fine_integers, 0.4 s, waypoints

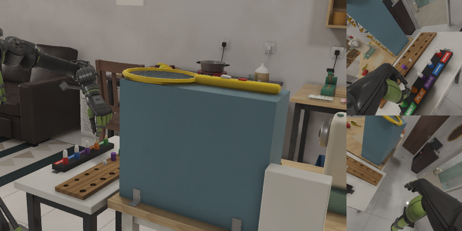R 482 -123 288, 0 0 -100, 100 0 0, 96, tips 15 -12 123, 21 106 124, 4 106 125, -13 107 122, -28 104 102. L 475 276 86, 1 -1 -100, -97 24 -1, 2, tips 15 -34 124, 16 -58 125, 7 -44 64, -10 -42 57, -22 -41 52. Base. Camera 1472 -647 538, -55 79 -27, 81 58 4
48233,-12341,28753,-22212,-22214,43,9600,1492,-1204,12306,2112,10566,12424,394,10633,12532,-1256,10669,12162,-2816,10436,10223,47544,27603,8566,-19350,24732,-226,229,1548,-3398,12382,1637,-5804,12516,669,-4448,6440,-1031,-4180,5749,-2159,-4121,5219,0,0,0

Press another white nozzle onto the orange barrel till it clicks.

48241,-12346,28748,-22206,-22205,27,9600,1492,-1200,12307,2112,10562,12425,393,10631,12533,-1256,10666,12164,-2816,10434,10224,47688,27583,7991,-19462,24654,-236,0,1625,-4050,12195,1719,-5206,12320,664,-4463,6492,-1049,-4199,5734,-2119,-4122,5205,20,0,-1
